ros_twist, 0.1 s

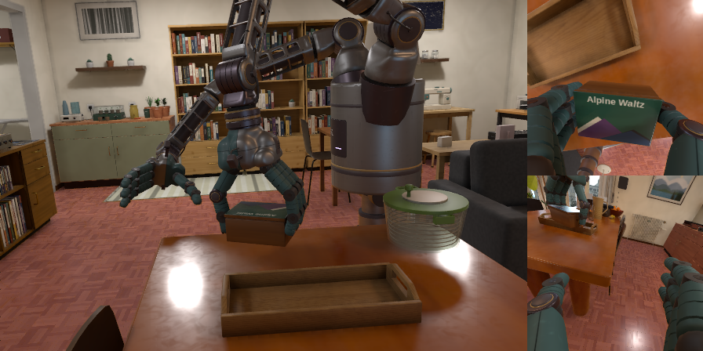R 843 104 103, 9 96 -26, 98 -4 20, 202, tips 0 -119 232, 37 117 234, 0 117 235, -37 117 234. L 599 537 130, -10 6 -99, 86 -49 -12, 145, tips 0 91 232, 37 -81 235, 0 -82 235, -37 -84 235. Camera 789 1447 466, -21 -95 -23, -97 23 -4

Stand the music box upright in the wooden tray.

right_twist: {linear: {x: 0.000, y: -0.003, z: 0.000}, angular: {x: 0.00, y: 0.00, z: 0.00}}
right_gripper: {position: 0.202}
right_thumb: {thumb_x: 0.000, thumb_y: 0.000, thumb_z: 0.000}
right_index: {index_x: 0.000, index_y: 0.000, index_z: 0.000}
right_middle: {middle_x: 0.000, middle_y: 0.000, middle_z: 0.000}
right_ring: {ring_x: 0.000, ring_y: 0.000, ring_z: 0.000}
left_twist: {linear: {x: -0.044, y: 0.156, z: -0.002}, angular: {x: 0.06, y: 0.02, z: 0.26}}
left_gripper: {position: 0.130}
left_thumb: {thumb_x: 0.000, thumb_y: 0.000, thumb_z: 0.000}
left_index: {index_x: 0.000, index_y: 0.000, index_z: 0.000}
left_middle: {middle_x: 0.000, middle_y: 0.000, middle_z: 0.000}
left_ring: {ring_x: 0.000, ring_y: 0.000, ring_z: 0.000}
